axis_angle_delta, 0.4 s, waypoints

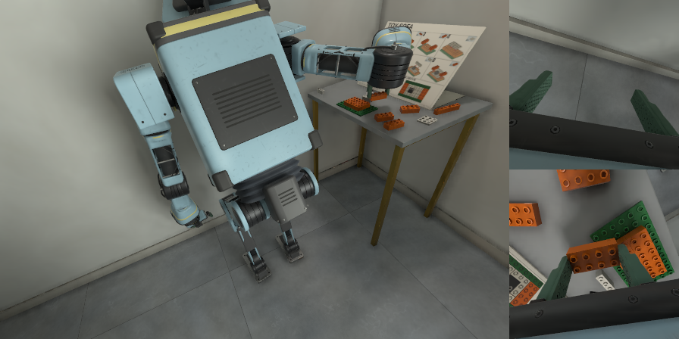R -14 -623 789, 0 -1 -100, 41 91 -1, 62. L 291 286 236, 49 -22 -84, -8 -97 21, 110. Base. Camera -682 204 1251, 74 -23 -63, -43 -89 -18

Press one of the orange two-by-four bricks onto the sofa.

right position: 0.5 4.4 -0.5; rotation: 0.03 0.00 1.00 20.8; gripper: 5.2
left position: 0.0 0.0 0.0
base: 0.0 0.0 0.0
